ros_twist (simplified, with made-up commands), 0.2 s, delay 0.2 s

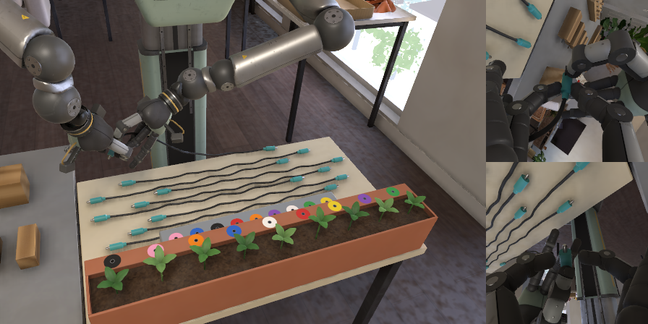R 418 -273 134, -38 31 -87, -64 -77 1, 25, tips 0 -22 128, 23 100 132, 0 20 130, -23 100 132. L 409 -258 148, 25 -87 -43, 39 -32 87, 7, tips 0 12 144, 23 -78 145, 0 -12 146, -23 -79 145. Base. Camera 1162 -278 711, -70 32 -64, 36 93 7

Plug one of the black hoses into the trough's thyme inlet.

right_twist: {linear: {x: 0.041, y: -0.057, z: 0.028}, angular: {x: 0.00, y: 0.00, z: 0.00}}
right_gripper: {position: 0.025}
right_thumb: {thumb_x: 0.000, thumb_y: 0.000, thumb_z: 0.000}
right_index: {index_x: 0.000, index_y: 0.000, index_z: 0.000}
right_middle: {middle_x: 0.000, middle_y: 0.000, middle_z: 0.000}
right_ring: {ring_x: 0.000, ring_y: 0.000, ring_z: 0.000}
left_twist: {linear: {x: 0.001, y: 0.005, z: 0.000}, angular: {x: 0.00, y: 0.00, z: 0.00}}
left_gripper: {position: 0.000}
left_thumb: {thumb_x: 0.000, thumb_y: 0.000, thumb_z: 0.000}
left_index: {index_x: 0.000, index_y: 0.000, index_z: 0.000}
left_middle: {middle_x: 0.000, middle_y: 0.000, middle_z: 0.000}
left_ring: {ring_x: 0.000, ring_y: 0.000, ring_z: 0.000}
cmd_vel: {linear: {x: 0.000, y: 0.000}, angular: {z: 0.00}}
